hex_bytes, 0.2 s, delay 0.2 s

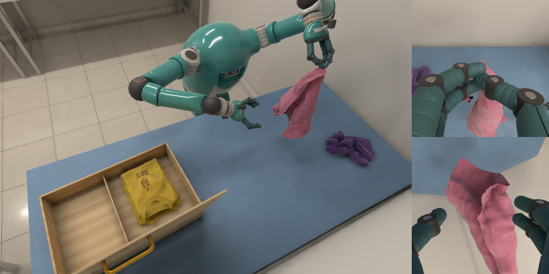R 259 767 662, 85 47 24, -11 -29 95, 80, tips 0 -50 146, 12 48 147, -12 47 147. L 441 517 688, 29 62 -73, -93 1 -37, 0, tips 0 0 141, 12 -2 143, -12 -4 145. Base. Camera 1030, 4 82 57, 100 -5 0

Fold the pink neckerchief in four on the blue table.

80080F8218037EC8305D380080080080080080080080080080E7FB8078307FD7DAFFD800800800800800800800800800800800800
